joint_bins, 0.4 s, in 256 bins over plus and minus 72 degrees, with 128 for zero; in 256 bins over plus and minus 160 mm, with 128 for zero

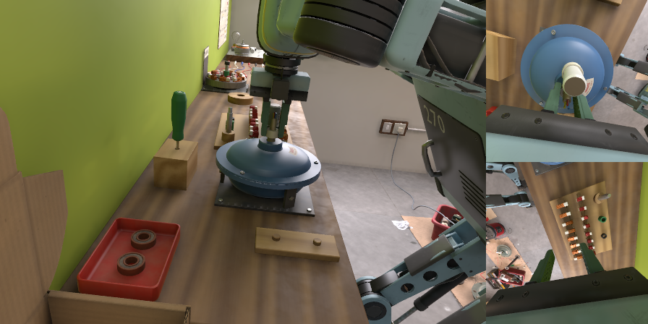R joints 142 69 -87 120 -71 107 -34, 399 -335 252, 0 -1 -100, 100 -5 0, 50. L joints 133 9 -98 98 -78 81 -1, 439 -34 136, 1 -1 -100, -100 -3 -1, 24. Torso joints 375. Base. Camera 484 689 387, 1 -91 -42, -99 -6 9

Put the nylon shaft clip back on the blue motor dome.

128 128 128 128 128 128 128 116 128 128 128 128 128 128 128 104 128 128 128 128
